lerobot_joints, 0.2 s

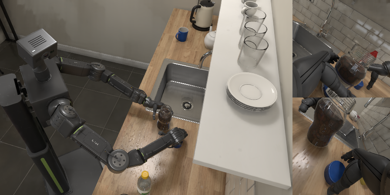R joints 51 61 -47 73 89 -58 -31, 585 -415 35, 0 0 -100, 86 50 0, 81, tips 13 -10 103, 18 87 105, 3 89 105, -11 89 102, -24 86 87. L joints 63 -5 -85 56 7 -5 139, 583 -269 81, -9 -96 -26, -100 9 0, 81, tips 13 19 99, 17 -94 101, 3 -95 102, -10 -96 99, -23 -93 82. Torso joints 759. Camera 60 -933 1184, 34 57 -75, 88 -48 4
{"right_j1.pos": 50.5, "right_j2.pos": 61.4, "right_j3.pos": -47.5, "right_j4.pos": 73.1, "right_j5.pos": 89.0, "right_j6.pos": -57.7, "right_j7.pos": -30.8, "right_grip.pos": 100, "right_thumb_x.pos": 13.0, "right_thumb_y.pos": -9.6, "right_thumb_z.pos": 103.2, "right_index_x.pos": 17.9, "right_index_y.pos": 86.7, "right_index_z.pos": 105.1, "right_middle_x.pos": 3.3, "right_middle_y.pos": 89.2, "right_middle_z.pos": 105.2, "right_ring_x.pos": -10.7, "right_ring_y.pos": 89.2, "right_ring_z.pos": 102.3, "right_little_x.pos": -23.6, "right_little_y.pos": 86.3, "right_little_z.pos": 86.7, "left_j1.pos": 63.4, "left_j2.pos": -5.0, "left_j3.pos": -85.3, "left_j4.pos": 56.1, "left_j5.pos": 6.7, "left_j6.pos": -5.5, "left_j7.pos": 139.0, "left_grip.pos": 100, "left_thumb_x.pos": 12.7, "left_thumb_y.pos": 19.1, "left_thumb_z.pos": 98.8, "left_index_x.pos": 17.4, "left_index_y.pos": -94.4, "left_index_z.pos": 101.1, "left_middle_x.pos": 3.4, "left_middle_y.pos": -95.4, "left_middle_z.pos": 102.4, "left_ring_x.pos": -10.2, "left_ring_y.pos": -96.0, "left_ring_z.pos": 99.2, "left_little_x.pos": -23.4, "left_little_y.pos": -92.9, "left_little_z.pos": 81.9, "t1.pos": 758.6}

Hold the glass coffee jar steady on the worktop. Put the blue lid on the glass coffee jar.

{"right_j1.pos": 49.4, "right_j2.pos": 60.6, "right_j3.pos": -47.5, "right_j4.pos": 71.8, "right_j5.pos": 89.1, "right_j6.pos": -56.4, "right_j7.pos": -32.0, "right_grip.pos": 100, "right_thumb_x.pos": 13.2, "right_thumb_y.pos": -9.7, "right_thumb_z.pos": 103.1, "right_index_x.pos": 18.0, "right_index_y.pos": 88.0, "right_index_z.pos": 105.0, "right_middle_x.pos": 3.2, "right_middle_y.pos": 89.5, "right_middle_z.pos": 105.2, "right_ring_x.pos": -10.7, "right_ring_y.pos": 89.6, "right_ring_z.pos": 102.3, "right_little_x.pos": -23.5, "right_little_y.pos": 87.1, "right_little_z.pos": 85.9, "left_j1.pos": 63.3, "left_j2.pos": -8.0, "left_j3.pos": -85.0, "left_j4.pos": 52.6, "left_j5.pos": 6.7, "left_j6.pos": -5.1, "left_j7.pos": 138.5, "left_grip.pos": 100, "left_thumb_x.pos": 12.7, "left_thumb_y.pos": 16.5, "left_thumb_z.pos": 100.0, "left_index_x.pos": 17.4, "left_index_y.pos": -93.9, "left_index_z.pos": 101.4, "left_middle_x.pos": 3.3, "left_middle_y.pos": -94.9, "left_middle_z.pos": 102.6, "left_ring_x.pos": -10.3, "left_ring_y.pos": -95.6, "left_ring_z.pos": 99.4, "left_little_x.pos": -23.4, "left_little_y.pos": -93.1, "left_little_z.pos": 81.7, "t1.pos": 758.6}
